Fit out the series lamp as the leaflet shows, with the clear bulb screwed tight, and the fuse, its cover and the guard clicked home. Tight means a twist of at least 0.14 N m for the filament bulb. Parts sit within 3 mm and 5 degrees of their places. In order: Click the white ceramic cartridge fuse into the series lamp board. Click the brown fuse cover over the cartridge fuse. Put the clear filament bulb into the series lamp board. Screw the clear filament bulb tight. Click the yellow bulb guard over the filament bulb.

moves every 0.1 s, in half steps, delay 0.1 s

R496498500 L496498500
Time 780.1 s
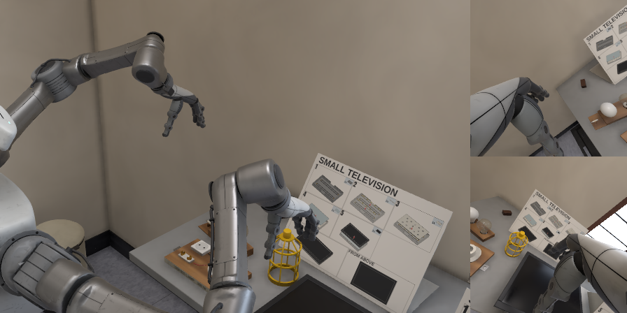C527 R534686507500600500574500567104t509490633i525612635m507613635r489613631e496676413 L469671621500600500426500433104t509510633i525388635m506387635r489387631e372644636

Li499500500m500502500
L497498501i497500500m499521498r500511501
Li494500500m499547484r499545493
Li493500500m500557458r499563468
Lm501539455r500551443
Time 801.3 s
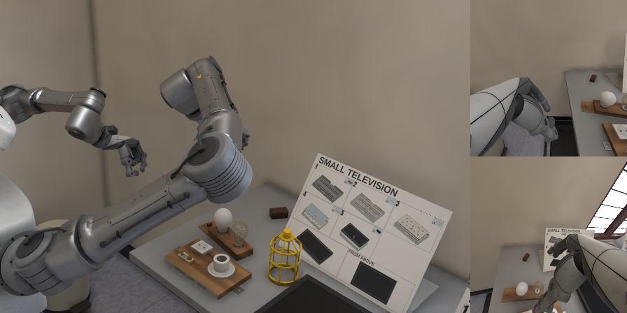C527 R495663578493594533598500521101t509493634i526609636m506611635r489543571e495621471 L436704612541589480460498408005t517465622i519434624m507453580r489457571e335669649

R547566549t502510500i500491499m500490500 L464498534500494500500
R554576556t501508500i500491499m500490500 L469498530500494500500
R556576558t501504500i500497500m500495500 L477498521
R557578556t500501500i500499500m501500500 L489498510500498500500
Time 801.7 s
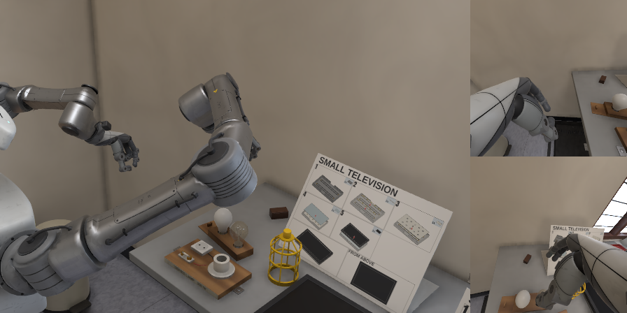C527 R503675588493594533598501521078t511504634i526598635m506599635r489543571e498628479 L430704619542589481464498407005t517465622i519434624m507453580r489457571e325667648

R557578556t500507500i500496500m500498500r500500499
R558578557t500501500i500498500m500498500r500501500 L499498497
R558578557t500503500i500498500m500497500r500501500
R556576558t500498500i500501500r500500501
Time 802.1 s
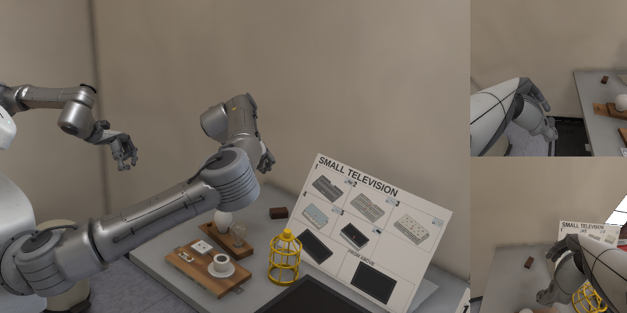C527 R516691600492594532598501521070t512509634i526594635m507596635r489544571e501638491 L429704620542589482465497406005t517465622i519434624m507453580r489457571e322667647

R556576558
R556576558
R558578557
R556576558
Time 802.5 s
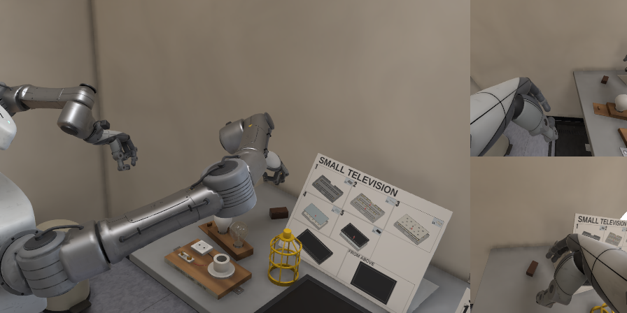C527 R528707613492594532598501521072t511507634i526595635m507595635r489544572e501650503 L428704620542589482465498406005t517465622i519434624m507453580r489457571e322667647

R556576558
R553574554
R548570548
R531562532
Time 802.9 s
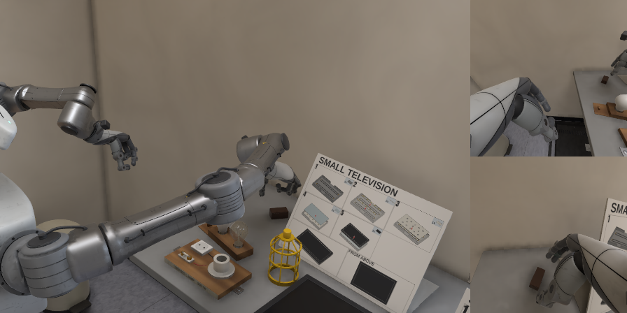C527 R539723625492594532598501521072t511507634i526595635m507595635r489544572e496665518 L428704620542589482465498406005t517465622i519434624m507453580r489457571e322667647

R518554516
R507546504
R501538498
R500522496
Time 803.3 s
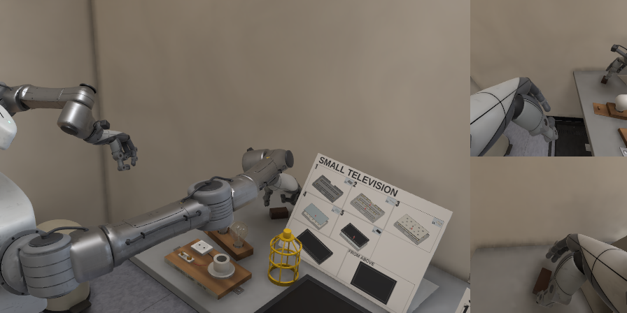C527 R544736630492594533598501521072t511507634i526595635m507595635r489544572e491676527 L428704620542589482465497406005t517465622i519434624m507453580r489457571e322667647

hold
hold
hold
hold
hold
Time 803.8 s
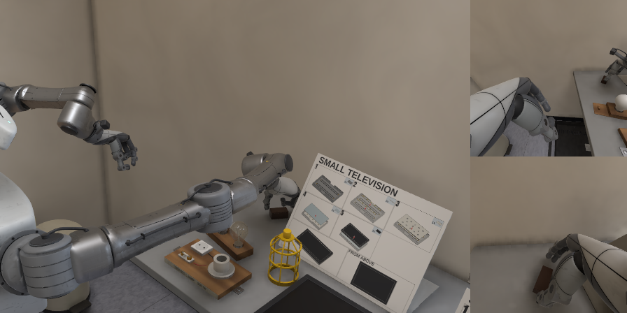C527 R544739630493594533598500521072t511507634i526595635m507595635r489544572e490678527 L428704620542589482465497406005t517465622i519434624m507453580r489457571e322667647

L502500494
hold
hold
hold
R497510493
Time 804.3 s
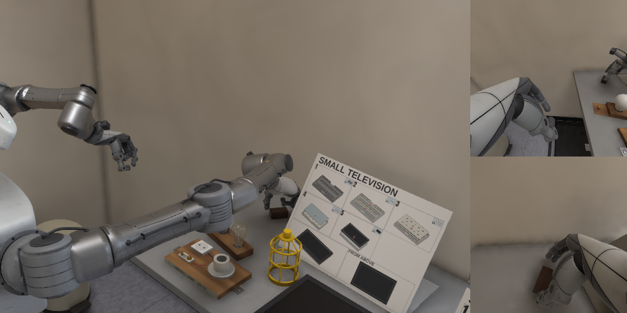C527 R545739630493594533598500521072t511507634i526595635m507595635r489544572e490678527 L429704620542589482465497406005t517465622i519434624m507453580r489457571e323667647

R498524492
R497532493502500501500
R499528494
R499516494
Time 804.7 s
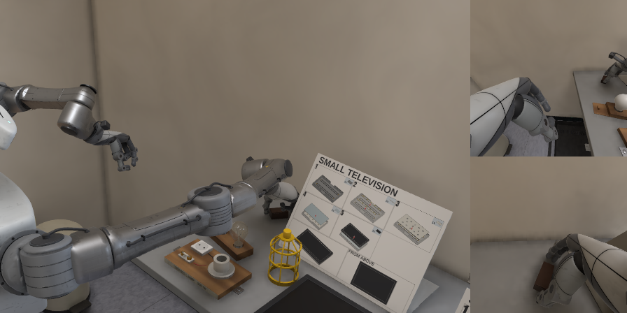C527 R544744630493594534598500521072t511507634i526595635m507595635r489544572e490680527 L429704620542589482465497406005t517465622i519434624m507453580r489457571e323667647

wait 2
Rt500501500i500498500m500498500
Rt501504500i500494500m500495500
Rm500495500
R498498496t501504500i500494500m500495500
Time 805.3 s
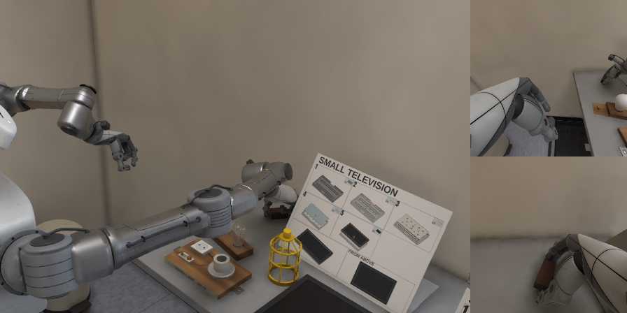C527 R545745630493594534598500521068t512508634i526593635m507593635r489544572e490682527 L429704620542589482465497406005t517465622i519434624m507453580r489457571e323667647

Rt501504500i500495500m500495500
Rt501504500i500495500m500495500
Rt501504500i500495500m500495500
Rt501504500i500495500m500495500
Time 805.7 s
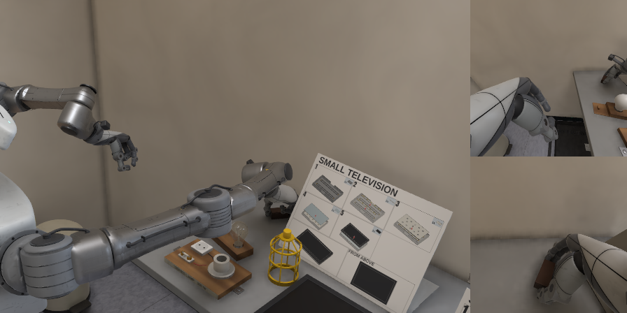C527 R544745630493594534598500521056t513514634i526586635m507586635r489544572e490682527 L429704620542589482465497406005t517465622i519434624m507453580r489457571e323667647

Rt500499500i499500500m500495500
Rt500506500i500498500m500498500r500500499
Rt501518498i499493499m500494498r500500497
Rt502529494i499487498m500489496
R498494496t502529494i499486498m499487496r500500497
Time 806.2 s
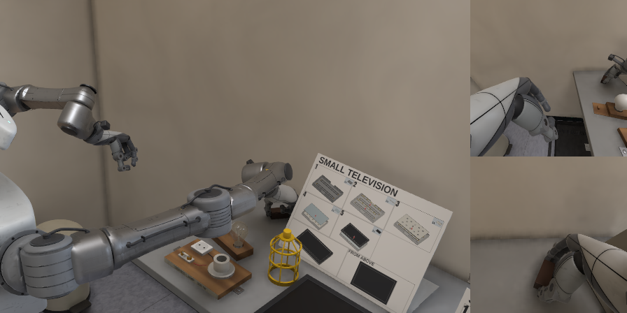C527 R544745630493594534598500521052t513515634i526583635m507583636r489544570e490682527 L429704620542589482465497406005t517465622i519434624m507453580r489457571e323667647

R498476496t502530494i499484497m499484496r500500497
R499454494t502529494r500500497
R497440493t502529493r500500497
R493440493t502530493r500501497
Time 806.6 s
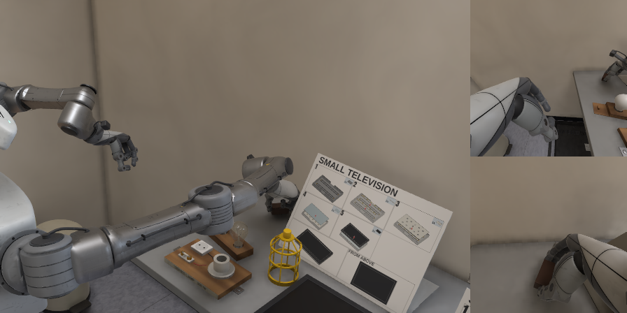C527 R545740630493594534598500521050t513516634i526583635m507583635r489544566e491679526 L429705620542589482465497406005t517465622i519434624m507453580r489457571e323667647

R490438489t502530493r500501497
R486440484t502530493r500501497
R477442476500506500500t502530493
R467448467500512500500t502530493r500501498
